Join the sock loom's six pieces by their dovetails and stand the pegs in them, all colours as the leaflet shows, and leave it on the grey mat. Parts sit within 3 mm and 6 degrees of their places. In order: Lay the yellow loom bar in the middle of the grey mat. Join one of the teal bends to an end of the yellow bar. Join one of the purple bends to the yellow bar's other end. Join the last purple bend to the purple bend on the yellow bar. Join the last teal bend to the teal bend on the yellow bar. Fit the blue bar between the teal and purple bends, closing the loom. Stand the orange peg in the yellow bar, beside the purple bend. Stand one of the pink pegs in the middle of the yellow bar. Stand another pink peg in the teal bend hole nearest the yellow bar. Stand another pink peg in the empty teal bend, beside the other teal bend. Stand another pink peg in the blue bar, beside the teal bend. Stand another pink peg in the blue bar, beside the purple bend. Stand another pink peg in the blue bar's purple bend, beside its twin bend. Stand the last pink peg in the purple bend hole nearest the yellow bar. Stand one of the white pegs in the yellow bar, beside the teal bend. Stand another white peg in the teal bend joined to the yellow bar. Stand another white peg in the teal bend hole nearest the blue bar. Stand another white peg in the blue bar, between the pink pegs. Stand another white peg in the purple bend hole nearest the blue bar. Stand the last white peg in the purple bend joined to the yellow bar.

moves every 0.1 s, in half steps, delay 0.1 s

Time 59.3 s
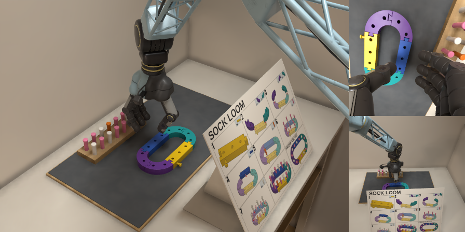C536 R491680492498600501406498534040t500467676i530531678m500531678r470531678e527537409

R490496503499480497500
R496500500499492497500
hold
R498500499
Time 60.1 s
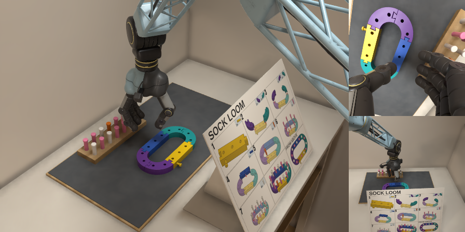C536 R489679492500600500403500525041t500467676i530531678m500531678r470531678e527538410

Rt500461506i500560498m500539505r500557500
Rt500447501i500578486m500546501r500573488
Rt500452497i500565481m500543496r500565480
Rt500472495i500534484m500527495r500542478
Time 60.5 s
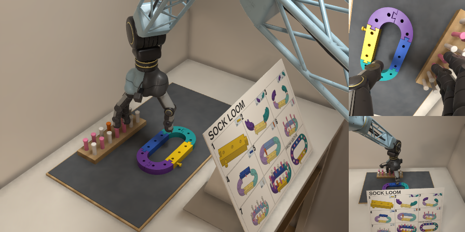C536 R489679492500600500403500525132t500421681i530605671m500577682r470602673e527538410

Rt500486495i500518487r500521486
Rt500493497i500511491r500511491
Rt500496498
R500496500500498500500t500501499m500496500
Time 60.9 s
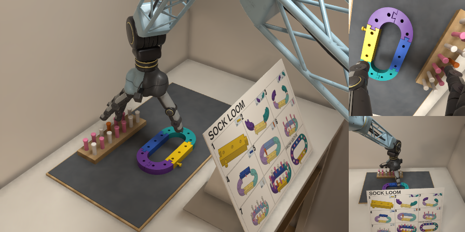C536 R489679492500600500403500525152t500408676i530623658m500591678r470623659e527538410

R500488500500496500500t500506500m500493500
R495486502499488502500t500509500m500490500
R490492503501480503500t500510499m500490499
R487498506501470503500t500510499m500490499
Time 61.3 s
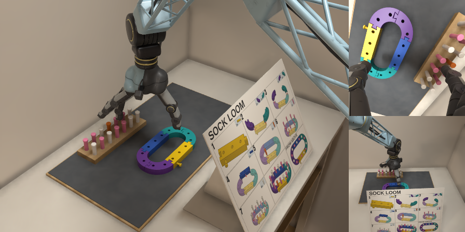C536 R488677492499600500401499517140t500417677i530624657m500580679r470621660e528536410

R483500506499464502500t500508499m500490499
R481500505499460502500t500507500m500490500
R480502507499460502500t500506500m500490500
R480500507501460503500t500507500m500489500
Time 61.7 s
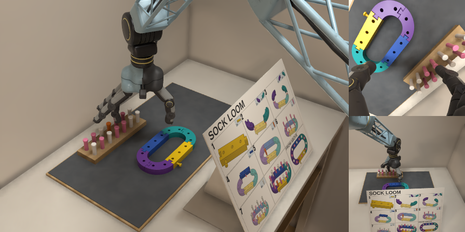C536 R484677493498600500401498490119t500426676i530624657m500568678r470621660e530538413

R480498507501460503500t500508500m500488500
R480498507499460504500t500508500m500488500e508508512
R478500506499460504500t500508500m500488500e507512516
R479500505499460504500t500508500m500488500
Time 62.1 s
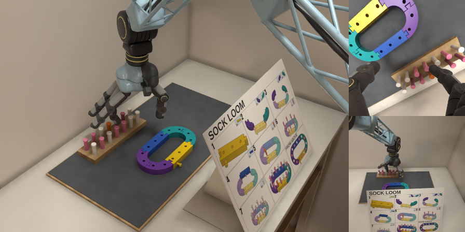C536 R480677495496600498408496462096t500434676i530624657m500554678r470621660e532540416

R479500505499460502500t500509500m500488500
R482500508499460502500t500509500m500488500
R480502507499460502500t500510500m500488500
R480500507497460503500t500510500m500488500
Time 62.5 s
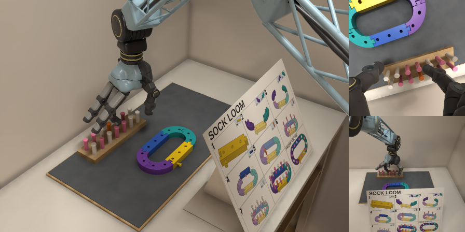C536 R476677496496600497422494437073t500443676i530624657m500540678r470621660e534542420

R480498507497460503500t500509500m500488500
R478500506497460503500t500510500m500488500
R479502505499460502500t500511500m500488500
R480500507499460502500t500512500m500495500
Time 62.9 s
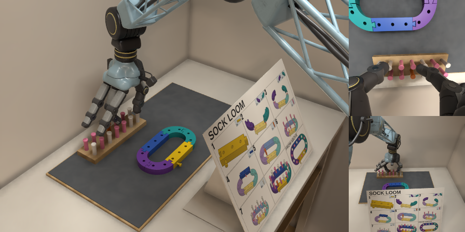C536 R471677497496600493444492418048t500454676i530624657m500526678r470621660e535547425

R478498506497460501500t500512500m500495500
R480500507497460501500t500512500m500498500
R480500507497460501500t500513499
R480500507497460501500t500513499
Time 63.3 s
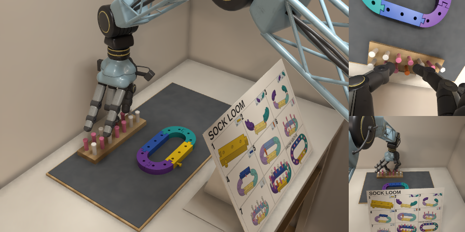C536 R467677499497600491470490405031t500467676i530624657m500521678r470621660e535552428

R479502505497460501500t500503499i500499501m500494499r500503497
R476500506497460501500t500501500i500501500m500499500r500504497
R479500505498460499500t500502500m500501500
R480500507498464499500m500499499
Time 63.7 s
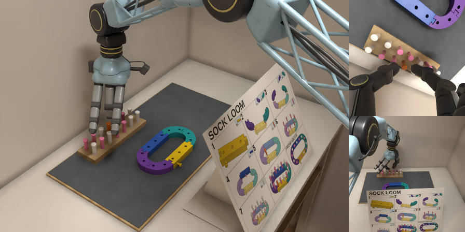C536 R463677500500599488498488401024t500472676i530625656m500519678r470623659e534560431

R483502504498468499500t500507498i500496503m500491497r500498501
R488500504498474499500t500502500i500501499m500501500r500501499
R491500501498484499500t500501500i500502498m500500501r500501499
R496502500500494500500t500500501m500506502
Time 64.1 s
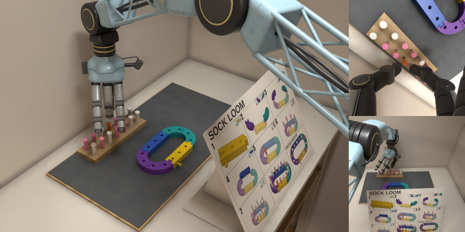C536 R460677501503599487517487402018t500476675i530621660m500518677r470624658e532566432

R497506501i500505496
R500512500
R500514500i500503497
R500514500
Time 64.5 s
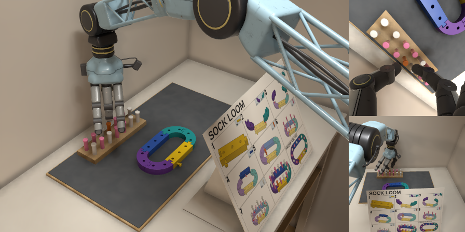C536 R460679501503599487517487402021t500476676i530625657m500520678r470624657e532567432

R500510500
R500508500
hold
R500502500
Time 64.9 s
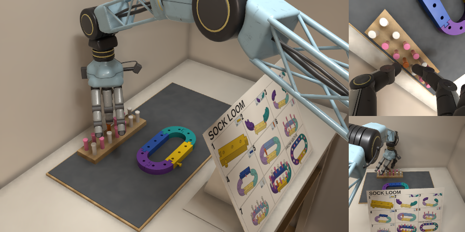C536 R460681501503599487517487402021t500477676i530625657m500521678r470624657e532568432

hold
hold
hold
R496508499
R494518498
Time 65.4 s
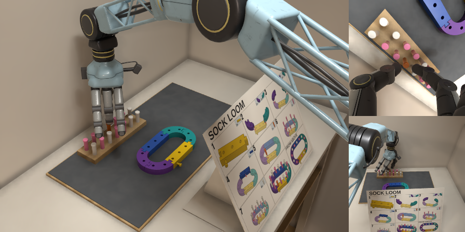C536 R460681501502599487517487402021t500477676i530625657m500521678r470624657e532569432

R495524496e493514497
R499522497t500502500m500498500e493512497
R500516500t500505500m500495500e496510499
R500512500e497508501
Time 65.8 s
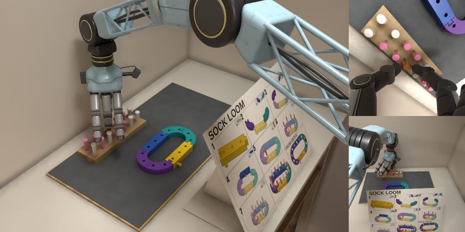C536 R459686500503599487517487402019t500477676i530625657m500520678r470624657e530572432

Rt500505500m500495500
Rt500502499i500499501m500496499r500499501
Rt500506498i500495504m500490496r500495504
R500498500t500509496i500493506m500484493r500493506
